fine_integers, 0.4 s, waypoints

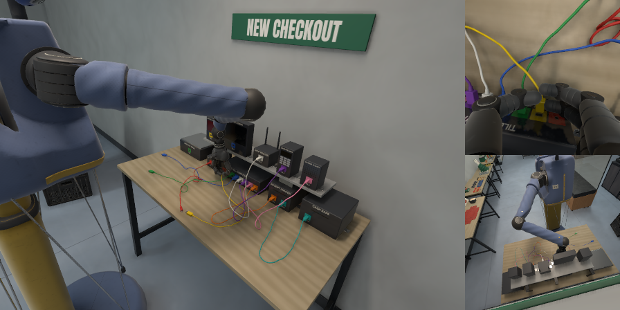R 761 -215 39, 7 -11 -99, -1 99 -11, 0, tips 0 -13 157, 15 3 158, -15 14 160. Base. Camera -145 -1050 787, 68 58 -45, 67 -74 6
76133,-21535,3905,-232,30659,-1656,0,0,-1310,15710,1517,305,15838,-1517,1381,16041,0,0,0

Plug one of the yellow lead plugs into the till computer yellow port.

77846,-21441,4013,-250,30628,-1622,0,0,490,14610,1517,-995,15038,-1517,-415,15039,19,2,-1
